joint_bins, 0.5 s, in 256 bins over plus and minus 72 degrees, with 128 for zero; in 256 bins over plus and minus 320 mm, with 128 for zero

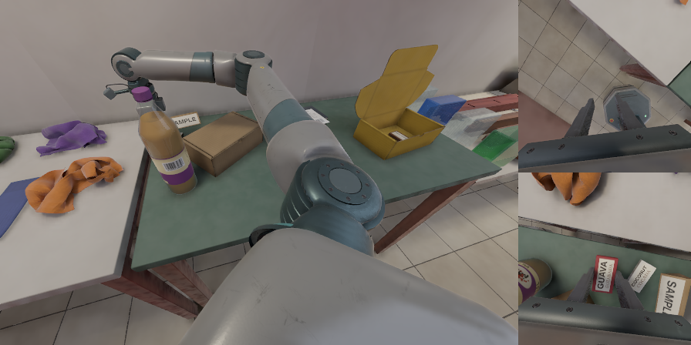R joints 98 52 -93 84 94 -93 -15, 664 -414 56, 0 0 -100, 72 -70 0, 48. L joints 111 46 -88 125 112 -95 81, 458 200 157, 0 1 -100, 0 -100 -1, 49. Torso joints 587. Base. Head -63 46. Camera 92 -72 469, 31 -62 -72, -89 -45 0

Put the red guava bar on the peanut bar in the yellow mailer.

134 128 127 127 131 124 127 90 129 128 128 128 129 128 128 98 127 128 128 128 128 128
